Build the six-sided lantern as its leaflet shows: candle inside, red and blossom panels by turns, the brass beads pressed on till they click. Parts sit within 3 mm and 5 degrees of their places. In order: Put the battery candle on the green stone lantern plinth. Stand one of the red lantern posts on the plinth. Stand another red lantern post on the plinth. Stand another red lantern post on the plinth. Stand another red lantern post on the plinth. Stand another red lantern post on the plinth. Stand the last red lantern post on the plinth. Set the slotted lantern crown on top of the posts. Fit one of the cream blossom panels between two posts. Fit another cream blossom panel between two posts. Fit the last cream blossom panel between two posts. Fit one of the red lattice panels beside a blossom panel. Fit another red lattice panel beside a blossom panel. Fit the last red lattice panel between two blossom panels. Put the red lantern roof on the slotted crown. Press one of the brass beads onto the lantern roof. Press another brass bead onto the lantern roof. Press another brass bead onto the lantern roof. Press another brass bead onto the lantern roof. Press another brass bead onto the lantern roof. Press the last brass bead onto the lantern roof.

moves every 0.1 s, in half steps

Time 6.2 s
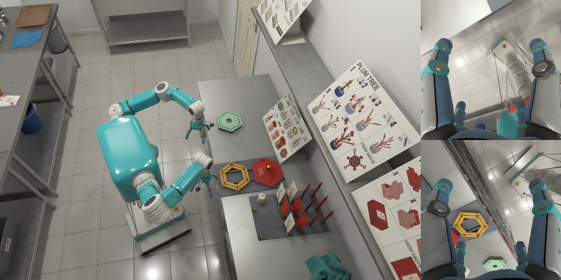C554 R489818409500600499454500589126t500427623i572500623m500572623r428500623e444763352 L479823495500600500547500412126t500573623i573500623m500427623r427500623e430787544

R499498498 L499498498
R499492498e497492502 L499492498
R497480500e489472509 L497480500e497482500
R497466500e485452514 L497464500e497466500
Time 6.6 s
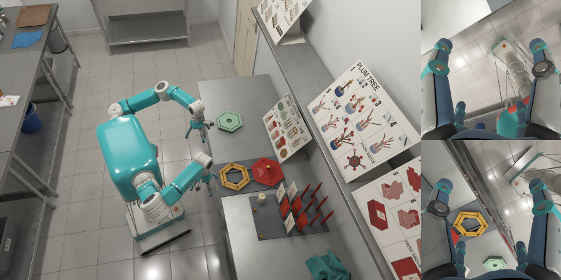C554 R488816409499600499454500589126t500427623i572500623m500572623r428500623e443760353 L479820495500600500547500412126t500573623i573500623m500427623r427500623e429785544

R497452500e485444514 L497452500e496454498
R497446500e487444513 L499448498e496452495
R499452498e490448510 L500452500e498456497
R500458500e493450508 L499458498e500460500
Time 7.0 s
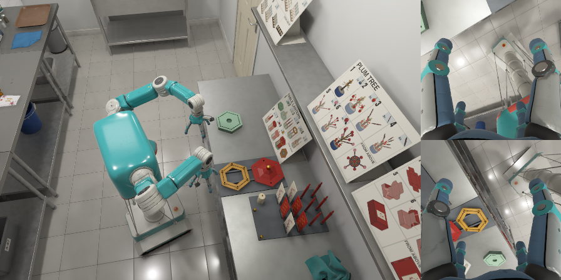C554 R488805409499600499454500589126t500427623i572500623m500572623r428500623e440748356 L479810495500600500547500412126t500573623i573500623m500427623r427500623e429775543

R500458500e493450508 L497458500e500460500
R500458500e492450509 L499456498e498458501
R497458500e492450509 L500458500e497458500
R497464500e493452508 L498466501e500462503
